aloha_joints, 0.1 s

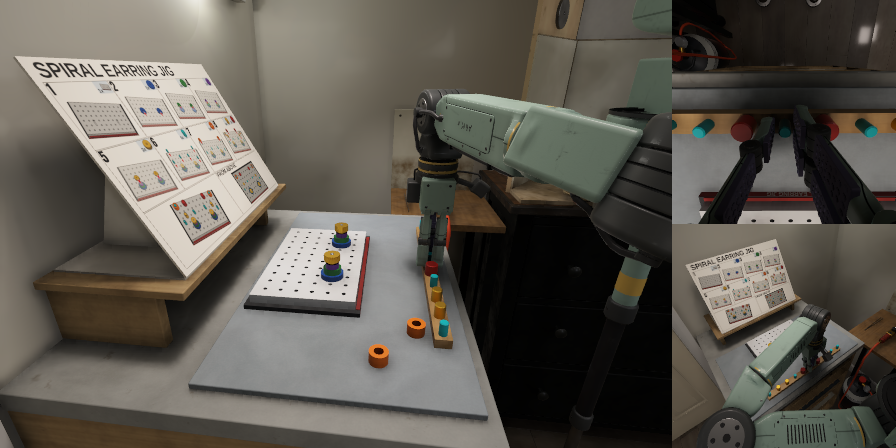R joints -68 101 74 140 71 92 106, 524 -24 42, 0 0 -100, 0 100 0, 19. Torso joints 618. Base. Camera 601 588 345, 14 -91 -38, -99 -14 -1
[-1.179, 1.763, 1.289, 2.436, 1.234, 1.602, 1.853, 0.16, 0.618, 0.000, 0.000, 0.000]

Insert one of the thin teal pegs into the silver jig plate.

[-1.179, 1.763, 1.289, 2.436, 1.234, 1.602, 1.853, 0.00, 0.618, 0.000, 0.000, 0.000]
